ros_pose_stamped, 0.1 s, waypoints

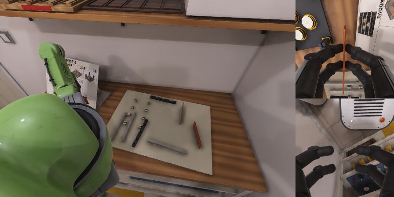R 172 -189 768, 1 0 -100, 0 100 0, 34, tips 19 -25 130, 18 25 131, -18 25 131, -18 -25 130. L 262 723 1054, -2 -1 -100, 95 30 -2, 0, tips 19 6 146, 18 -8 146, -18 -8 146, -18 6 146. Base. Head 39 46. Camera 93 54 1600, 54 44 -72, 63 -77 0
right_pose: {position: {x: 0.1724, y: -0.1892, z: 0.7678}, orientation: {x: -0.001, y: 1.000, z: -0.001, w: 0.003}}
right_gripper: {position: 0.0336}
right_thumb: {thumb_x: 0.0188, thumb_y: -0.0248, thumb_z: 0.1304}
right_index: {index_x: 0.0184, index_y: 0.0247, index_z: 0.1306}
right_middle: {middle_x: -0.0184, middle_y: 0.0250, middle_z: 0.1309}
right_ring: {ring_x: -0.0184, ring_y: -0.0248, ring_z: 0.1304}
left_pose: {position: {x: 0.2616, y: 0.7230, z: 1.0537}, orientation: {x: -0.592, y: -0.806, z: 0.009, w: 0.005}}
left_gripper: {position: 0.0000}
left_thumb: {thumb_x: 0.0186, thumb_y: 0.0059, thumb_z: 0.1464}
left_index: {index_x: 0.0184, index_y: -0.0078, index_z: 0.1465}
left_middle: {middle_x: -0.0184, middle_y: -0.0078, middle_z: 0.1460}
left_ring: {ring_x: -0.0184, ring_y: 0.0060, ring_z: 0.1460}
base: {forward: 0.0000, left: 0.0000, turn_left: 0.000}
head: {pan: 0.684, tilt: 0.800}

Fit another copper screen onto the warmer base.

right_pose: {position: {x: 0.1727, y: -0.1897, z: 0.7677}, orientation: {x: -0.001, y: 1.000, z: -0.001, w: 0.003}}
right_index: {index_x: 0.0184, index_y: 0.0251, index_z: 0.1297}
right_ring: {ring_x: -0.0184, ring_y: -0.0247, ring_z: 0.1304}
left_pose: {position: {x: 0.2118, y: 0.7474, z: 1.0547}, orientation: {x: -0.549, y: -0.836, z: 0.009, w: 0.008}}
left_thumb: {thumb_x: 0.0186, thumb_y: -0.0050, thumb_z: 0.1413}
left_index: {index_x: 0.0184, index_y: 0.0089, index_z: 0.1390}
left_middle: {middle_x: -0.0184, middle_y: 0.0077, middle_z: 0.1386}
left_ring: {ring_x: -0.0184, ring_y: -0.0088, ring_z: 0.1386}
base: {forward: 0.0006, left: 0.0001, turn_left: 0.001}
head: {pan: 0.682, tilt: 0.800}
